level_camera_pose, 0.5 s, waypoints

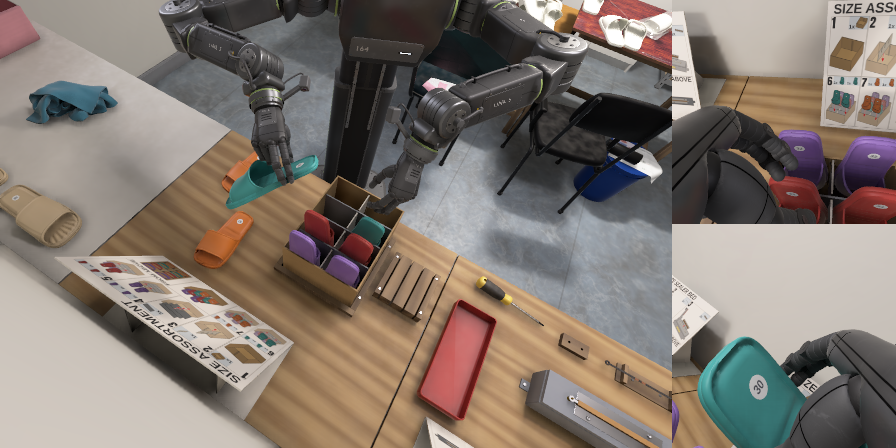R -34 532 432, 31 84 -45, -3 -46 -89, 66, tips 13 2 104, 20 80 105, 6 81 105, -8 35 48, -18 34 43. L 139 569 412, -48 86 18, -2 -22 98, 30, tips 12 -18 105, 20 -60 105, 6 -61 105, -9 -34 55, -18 -33 50. Base. Camera 1690, 9 86 51, 99 -11 0
R491633358531584455497454411066t500500500i500500500m500500500r500500500l500500500 L535642353452586518498478598030t500500500i500500500m500500500r500500500l500500500 B500500500

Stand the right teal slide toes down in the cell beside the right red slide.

R499625355534579449484452414052t500516500i500492501m500491500 L529631354433573513472458586030l501500499
